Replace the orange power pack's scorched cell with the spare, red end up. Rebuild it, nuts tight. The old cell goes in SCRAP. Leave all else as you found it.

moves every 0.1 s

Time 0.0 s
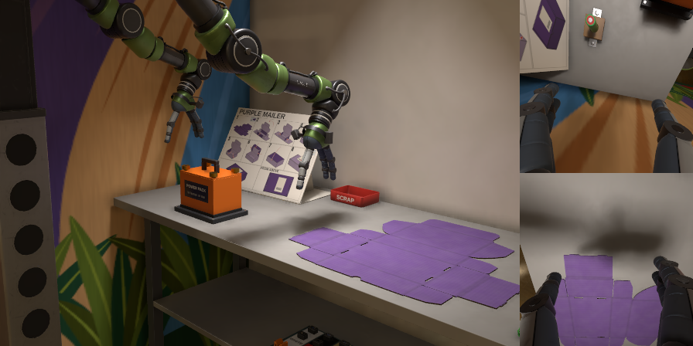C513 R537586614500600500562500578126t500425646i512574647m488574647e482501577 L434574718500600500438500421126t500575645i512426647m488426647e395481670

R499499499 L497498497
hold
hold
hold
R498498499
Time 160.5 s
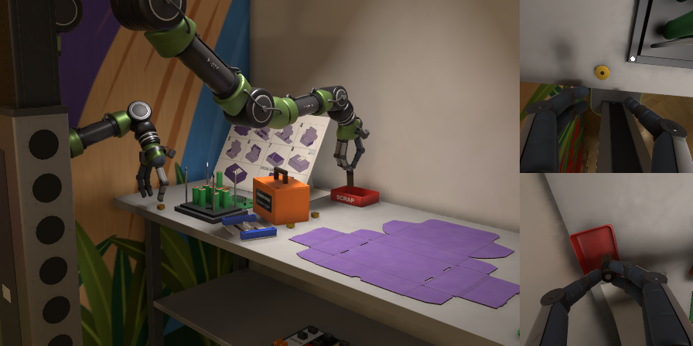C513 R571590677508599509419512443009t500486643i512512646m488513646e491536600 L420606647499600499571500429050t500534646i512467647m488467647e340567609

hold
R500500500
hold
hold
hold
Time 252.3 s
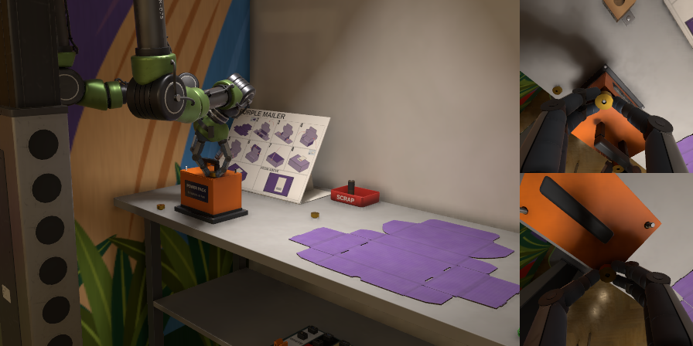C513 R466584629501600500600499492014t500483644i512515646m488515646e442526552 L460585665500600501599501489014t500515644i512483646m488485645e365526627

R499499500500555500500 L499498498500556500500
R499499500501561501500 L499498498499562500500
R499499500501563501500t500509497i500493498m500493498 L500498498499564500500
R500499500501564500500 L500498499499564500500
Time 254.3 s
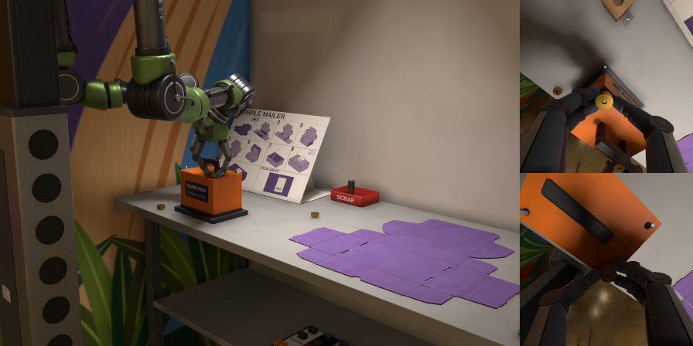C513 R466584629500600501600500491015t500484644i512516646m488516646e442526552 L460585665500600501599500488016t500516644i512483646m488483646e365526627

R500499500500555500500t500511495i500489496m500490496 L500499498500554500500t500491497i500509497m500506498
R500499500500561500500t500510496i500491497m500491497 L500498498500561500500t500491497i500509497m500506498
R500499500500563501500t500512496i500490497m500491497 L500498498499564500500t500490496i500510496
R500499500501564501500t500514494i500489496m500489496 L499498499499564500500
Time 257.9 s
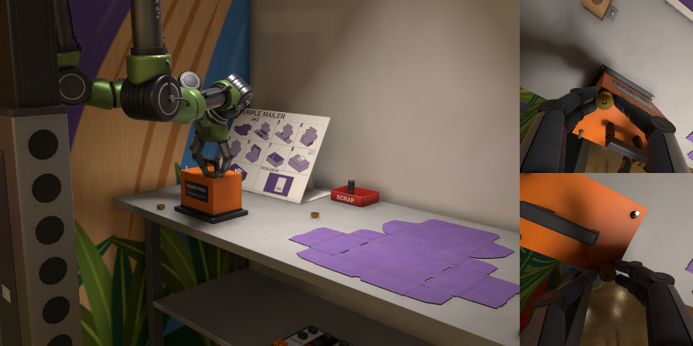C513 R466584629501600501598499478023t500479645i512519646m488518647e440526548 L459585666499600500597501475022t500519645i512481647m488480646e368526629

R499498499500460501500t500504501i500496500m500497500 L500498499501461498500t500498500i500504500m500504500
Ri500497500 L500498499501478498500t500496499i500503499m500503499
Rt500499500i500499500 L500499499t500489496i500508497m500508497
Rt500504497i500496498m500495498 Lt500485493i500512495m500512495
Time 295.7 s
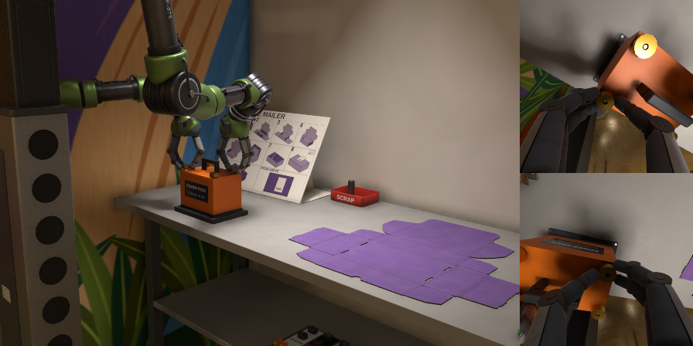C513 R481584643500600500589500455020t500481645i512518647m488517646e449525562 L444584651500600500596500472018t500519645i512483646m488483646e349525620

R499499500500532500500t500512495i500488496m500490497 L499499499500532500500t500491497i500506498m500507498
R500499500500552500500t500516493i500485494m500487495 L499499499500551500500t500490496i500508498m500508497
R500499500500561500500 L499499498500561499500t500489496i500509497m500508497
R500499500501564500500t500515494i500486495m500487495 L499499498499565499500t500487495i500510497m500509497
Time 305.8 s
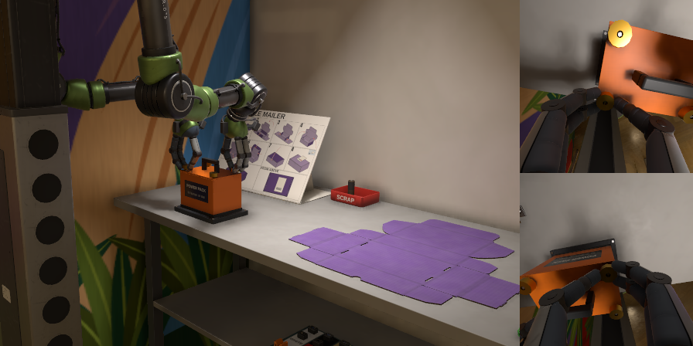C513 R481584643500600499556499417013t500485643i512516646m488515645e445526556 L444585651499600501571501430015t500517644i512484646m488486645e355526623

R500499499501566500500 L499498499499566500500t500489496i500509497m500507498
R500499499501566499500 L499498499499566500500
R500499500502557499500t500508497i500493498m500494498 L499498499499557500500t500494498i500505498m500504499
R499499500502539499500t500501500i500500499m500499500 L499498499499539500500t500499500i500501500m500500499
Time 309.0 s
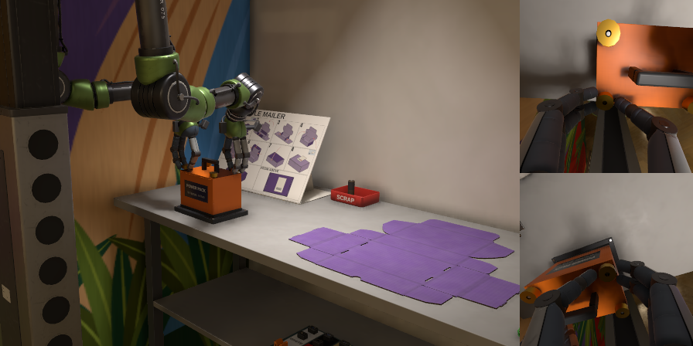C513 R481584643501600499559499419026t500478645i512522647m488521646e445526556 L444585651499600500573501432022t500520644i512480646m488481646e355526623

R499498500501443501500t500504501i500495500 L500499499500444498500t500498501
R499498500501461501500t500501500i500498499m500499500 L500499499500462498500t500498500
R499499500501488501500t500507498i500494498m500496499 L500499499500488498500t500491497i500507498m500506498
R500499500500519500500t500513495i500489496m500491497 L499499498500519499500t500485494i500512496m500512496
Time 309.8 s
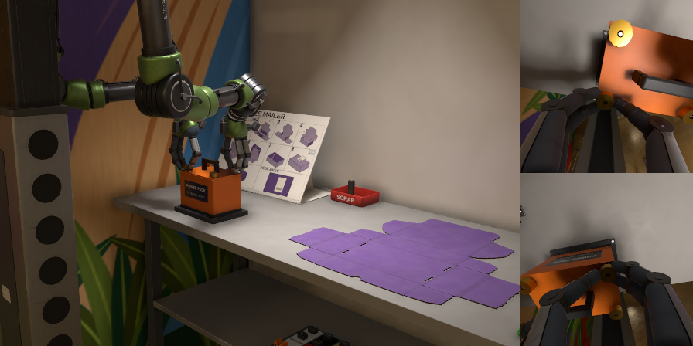C513 R481584643500600499556499417014t500484644i512515646m488515646e445526555 L444585651499600501571501430015t500517645i512484646m488486646e355526623

R500499500501565500500t500512496i500490497m500490497 L499499499499566500500
R500499500501565499500t500514495i500488496m500489496 L499499499499566500500t500492497i500509497
R500498500502557499500i500489496 L500499499499557500500
R499498500502538499500t500513495i500490496m500491496 L500498498499538500500t500491497
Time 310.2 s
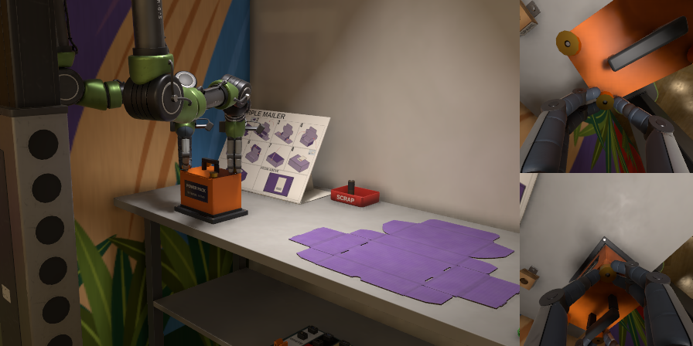C513 R481584643500600499491499400014t500484644i512515646m488515646e441526549 L444585651500600501509501400015t500517645i512483646m488485646e365526628

Rt500511496i500491497m500492497 Lt500490496i500510496m500507497
Rt500510496i500491497 Lt500489496i500511496m500509497
Rm500492497
Ri500491497m500493498 L500499499i500512496
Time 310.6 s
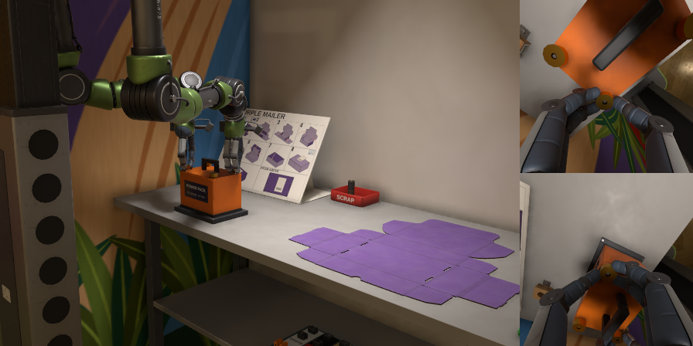C513 R481584643500600500474500403014t500484644i512516646m488515646e440526548 L444585651500600500492500400015t500516644i512483646m488485646e368526629

Rt500509497 L500499499500500500500
hold
R499499499500500500500t500505498i500495498m500496498 Lt500494498i500506498m500505498
R499499499500501500500t500501500i500499500m500499500 L500499499500500500500t500499500i500501500m500501500
R499499499500492500500t500499500i500501500m500501500 L501499499500492500500t500501500i500499500m500499500
R498499499500474500500t500498500i500503500m500502500 L501499499501473500500t500503500i500498500m500497500
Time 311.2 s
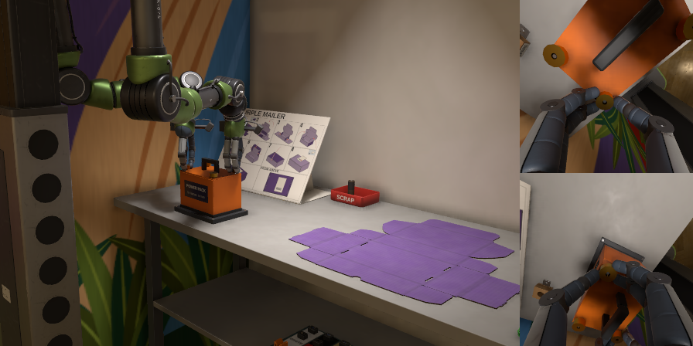C513 R481584643500600500477500403018t500482645i512517647m488516646e440526548 L444585650500600500495500400018t500518645i512482647m488483646e368526629

R499500499500455500500t500497500i500504500m500504500 L501499500501454500500t500504500i500497500m500496500
R499500499500442500500t500495500i500506500m500506500 L501500500501442500500t500505500i500495500m500494500
R499499500500437500500t500494500 L500499500500437499500t500504500m500495500
R499498501501435500500m500504500 L500499499500435499500
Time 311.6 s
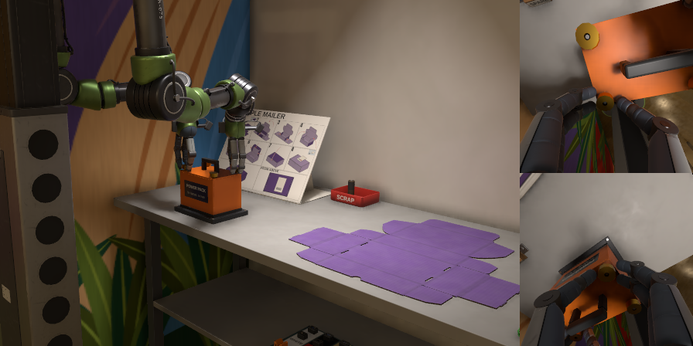C513 R481584643500600499535499406029t500476645i512523647m488522646e442526551 L444585651499600501552501415029t500523645i512477647m488478646e361526625

R499498501501434500500t500503501i500495500m500496501 L500499500500435499500t500496501i500505500m500505500
R499498500501434501500t500504501i500495500 L500499500500435499500t500496501m500505500
R499498500501442501500t500504500i500495500m500495500 L500499500500443498500t500496500
R499499500501461501500i500498499m500498499 L500499499500461498500
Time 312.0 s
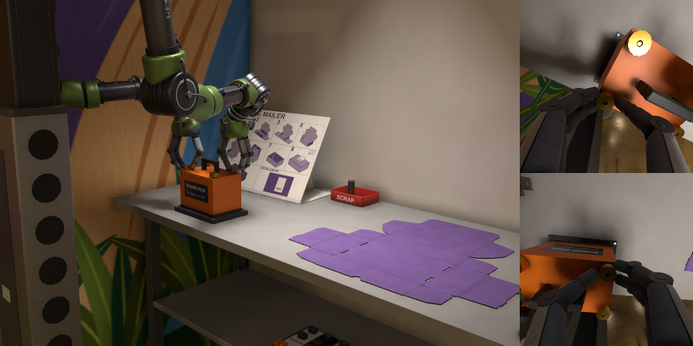C513 R481584643501600500586499449022t500480646i512519647m488518647e448525560 L444585651499600500594501466020t500519645i512482647m488482646e351525621

R499499500500488501500t500508497i500494498m500494498 L500499499500488498500t500492497i500506498m500506498
R499499500500519501500t500514495i500489496m500489496 L499499498500519499500t500486494i500511496m500511496
R500499500500543500500t500518493i500485495m500485495 L499499498500543500500t500482492i500514494m500514495
R500499500500557500500t500513494i500488496m500487495 L499499498500557500500t500484493i500512495
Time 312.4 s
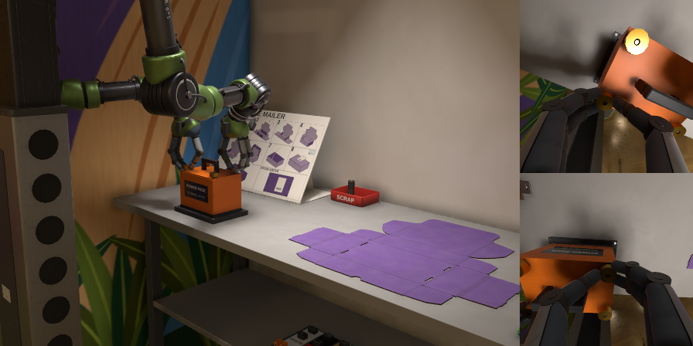C513 R481584643500600499575499434014t500484644i512515645m488515646e448525560 L444585651499600500587501450013t500516644i512485645m488485645e351525621

R500499500500563500500t500509497i500492498m500491497 L499499498500563499500
R500499499501565500500 L499498498499565499500t500485494i500511496m500511496
R500499499501565499500t500511496i500492497m500490496 L499498499499566500500
R500499499501565499500t500512495i500491496 L499498499499566500500
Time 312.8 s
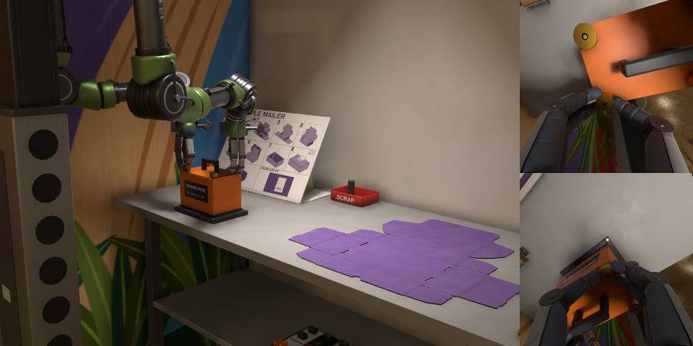C513 R481584643500600499524499403014t500484644i512515646m488515646e442526552 L444585651500600501542501409013t500516644i512485645m488485645e361526625

R499499500502557499500t500507497i500495498m500494498 L499498499499557500500t500492497i500506498m500506498
R499498500502539499500t500501500i500500501m500499500 L499498499499539500500t500499500i500501500m500501500
R499498500502512499500t500499500i500502500m500502500 L499498499499512500500t500501500i500499500m500499500
R498499500501481500500t500497500i500503500m500503500 L500499499500481500500t500502500i500497500m500498500
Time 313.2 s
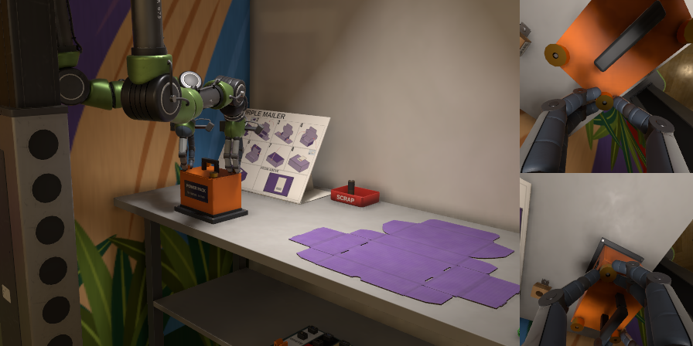C513 R481584643500600500477500403017t500483644i512516646m488517647e440526548 L444585650500600500495500400016t500517644i512484646m488484646e368526629

R498500499500457500500t500496500i500503500m500503500 L500499500500457500500t500503500i500497500m500497500
R498499500500443500500t500495500i500506500m500505500 L500499500500443500500t500504500i500497500m500497500
R498499500501437500500t500495501m500505500 L500500500500437500500i500497500
R499498501501435500500 L500499500500435500500i500497500m500498500
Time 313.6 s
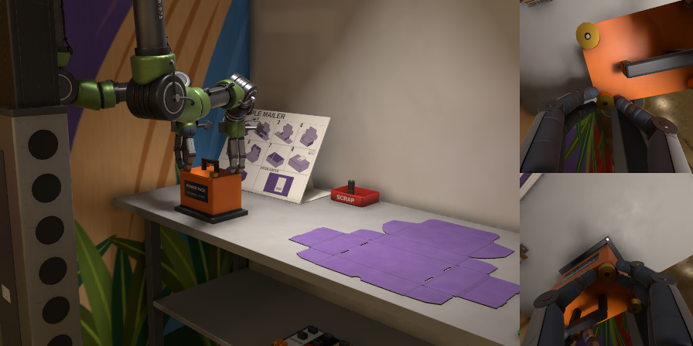C513 R480584643500600499535499406028t500477645i512522646m488522646e442526551 L444585651499600500553501415024t500521644i512480646m488480646e361526625

R499499500501434500500t500503501i500496500m500496500 L500499499500435499500t500498501i500503500m500504500
R499499500501434501500i500496500m500496500 L500499499500435499500
R499498500501443501500t500505500i500496500m500495500 L500499499500444498500t500497501
R499498500501461501500t500501500i500499500m500499500 L500499499500461498500t500499500i500501500m500501500
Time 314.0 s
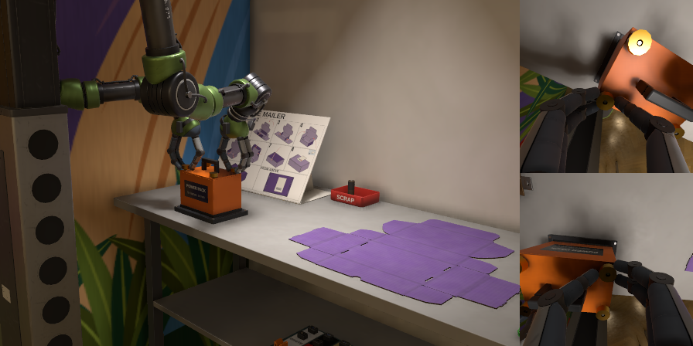C513 R481584643501600500586499449021t500481645i512519646m488518646e448525560 L444585651499600500594501466019t500519646i512483646m488483646e351525621

R499498500500488501500t500507498i500495499m500495499 L500499499500488499500t500493497i500505498m500505498
R500499500500519500500t500513495i500490497m500490497 L500499499500519499500t500486494i500510497m500511496
R500500500500543500500t500518492i500485495m500486495 L500499499500543500500t500488495i500509497m500510496
R500499500500557500500t500516493m500486495 L499499499500557500500m500509497
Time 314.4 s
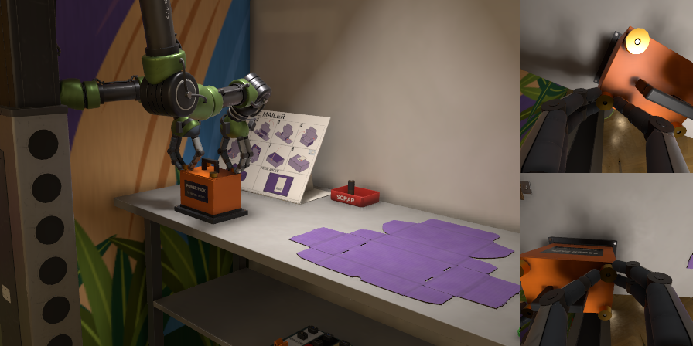C513 R481584643501600500575499434015t500484644i512516646m488516646e448525560 L444585651499600500587501450015t500517644i512485645m488484646e351525621

R500499500500563500500 L499499498500563499500t500487496i500509497m500510497
R500499499501565500500 L499498498499566499500t500486494i500511496m500512496
R500499499501566500500t500515494 L499498499499567499500t500484493i500512495m500513495
R500499499501566499500i500488496m500489496 L499498499499567500500i500512496
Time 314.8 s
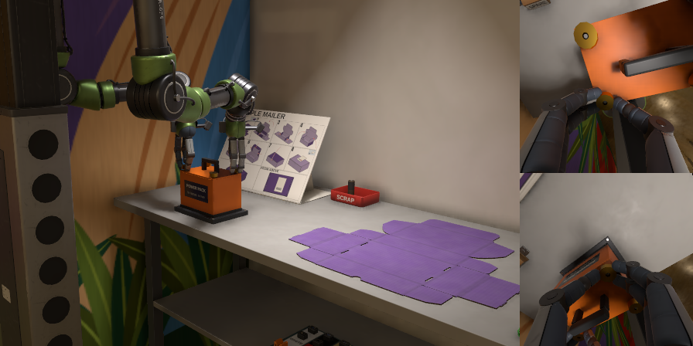C513 R481584643500600498515498401015t500484644i512516646m488515646e442526552 L444585651500600501534501406014t500516644i512485645m488485646e360526625

R500499500502557499500t500508497i500493498m500494498 L499498499499558500500t500491497i500506498m500507498
R499499500502539499500t500501500i500499500m500499500 L500498499499539501500t500499500i500501500m500501500
R499499500502512499500t500499500i500501500m500502500 L500498499499512501500t500501500i500498500m500498500
R498499499501481500500t500498500i500503500m500502500 L500499499500482500500t500503500i500497500m500497500
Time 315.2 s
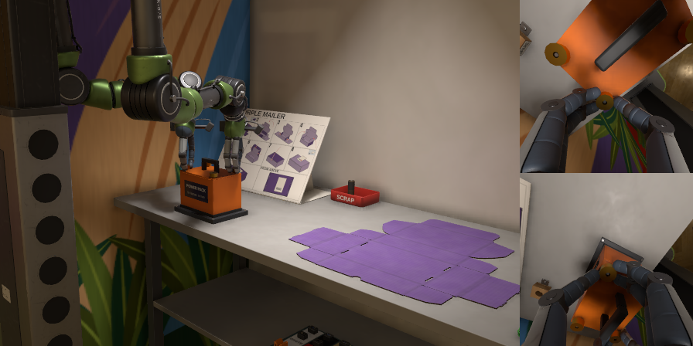C513 R481584643500600500478500402019t500482645i512518646m488517646e440526548 L444585650500600500497500400018t500518645i512483646m488483646e368526629

R498499499500457500500t500497500i500503500m500503500 L501499499500458500500t500504500i500497500m500497500
R498499499500443500500t500497500i500504500m500504500 L500499500500444500500t500504500i500497500m500497500
R499499500501437500500t500497500 L500499499499437500500t500502500
R499498501501435500500 L500499500500435499500t500502500i500497500m500497500
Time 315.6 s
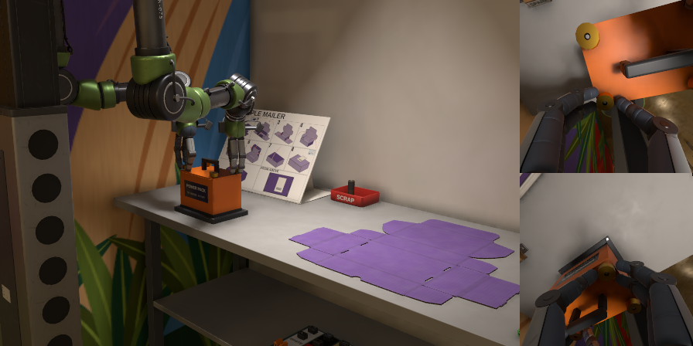C513 R481584643500600499535499406026t500478645i512522646m488521646e442526551 L444585651499600500553501415025t500522645i512480646m488480646e361526625

R499499501501434500500t500503501i500495500m500496500 L500499499500435499500t500497501i500503501m500504500
R499499501501434501500i500495500 L500499500500435499500t500497501
R499498500501443501500i500495500 L500499500500443499500
R499498500501461501500t500502499 L500499499500461498500t500498500i500502500m500501500
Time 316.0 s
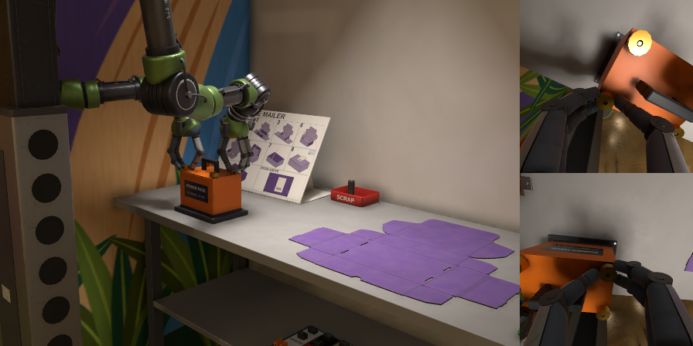C513 R480584643501600500586499449019t500481646i512518647m488517646e448525560 L444585651499600500594501466019t500519646i512483647m488483646e351525621

R499498500501488501500t500508497i500494498m500494498 L500499499500488498500t500492498i500506498m500505499
R500499500500519500500t500512495i500491497m500491497 L499499498500519499500t500486494i500511496m500511496
R500499500500543500500t500512495i500489496m500489496 L499499498500543500500t500484493i500513495m500513495
R500499500500557500500t500507498i500493498m500493498 L499499498500557500500t500488495i500511496m500510497
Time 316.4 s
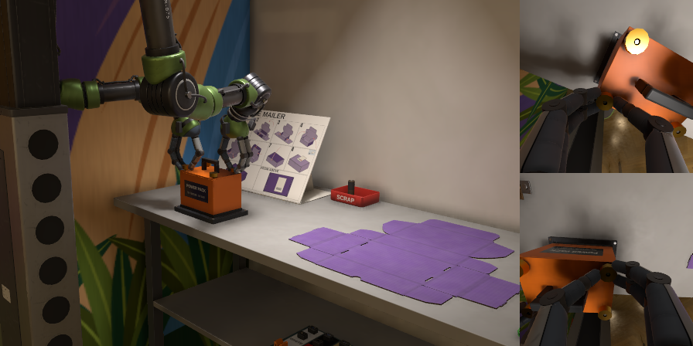C513 R481584643501600500580499440014t500484644i512516646m488516646e448525560 L444585651499600500590501457015t500516644i512484646m488485646e351525621

R500499500501563500500t500506498i500495498 L499499498500563500500t500490497i500509497m500508498
R500499500501565500500 L499499499499565499500t500489496i500510497
R500499500501565500500t500508497i500494498 L499499499499566500500t500492497i500508497m500506498
R500499499501565500500t500509497m500494498 L499499499499566500500t500494498i500506498m500504498
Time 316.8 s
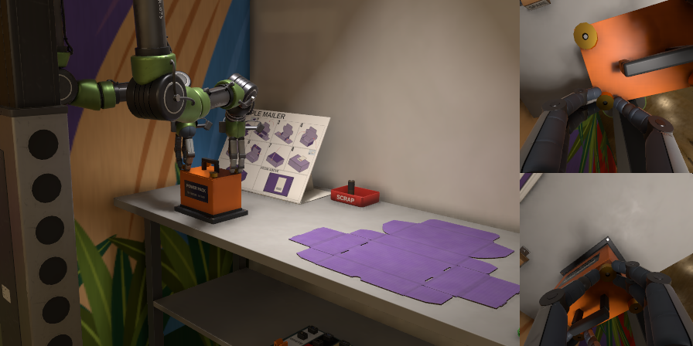C513 R481584643500600499515499401015t500484645i512516646m488515646e442526552 L444585651500600501534501406015t500517645i512484646m488485646e361526625

R500499500502557499500t500505498i500497499m500497499 L499498499499557500500t500497499i500503499m500502499
R500499500502539499500t500501500i500499500m500499500 L499498499499539500500t500499500i500501500m500501500
R499499500501512499500t500499500i500502500m500502500 L500499499499512500500t500501500i500499500m500499500
R499499499500481499500t500497500i500503500m500502500 L500499499500481500500t500502500i500497500m500497500
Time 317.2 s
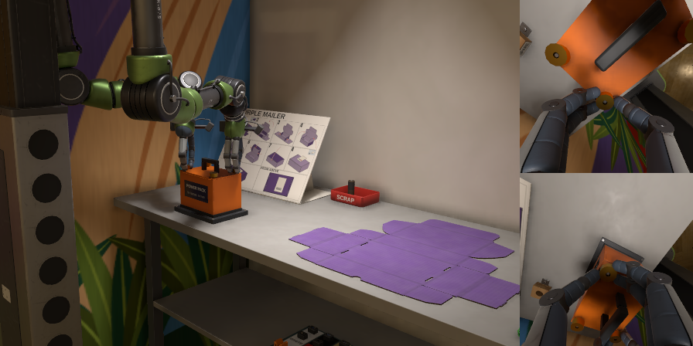C513 R481584643500600500478500402018t500482645i512517646m488517646e440526548 L444585651500600500497500400018t500518645i512483647m488484646e368526629

R498499499500457500500t500496500i500504500m500503500 L500499499500457500500t500503500i500496500m500496500
R498499499500443500500t500494500i500505500m500506500 L500499499500443500500t500506500i500494500m500494500
R498499500501437500500t500494500 L500500499500437500500m500495500
R499498501501435500500t500496500 L500499500500435500500m500496500
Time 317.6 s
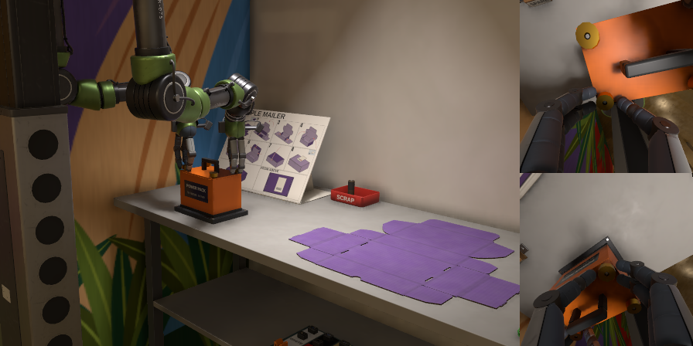C513 R481584643501600499535499406029t500476645i512522646m488522646e442526551 L444585651499600501553501415029t500524645i512477647m488478646e361526625

R499499501501434501500t500503500i500495500m500496500 L500499500500435499500t500496500i500505500m500505500
R499498501501434501500t500504500i500495500 L500499500500435499500t500496500i500505500m500505500
R499498500501443501500 L500499500500444498500t500496500i500505500
R499498500501461501500t500504500i500497500m500496500 L501499499500462498500t500496500i500504500m500503500
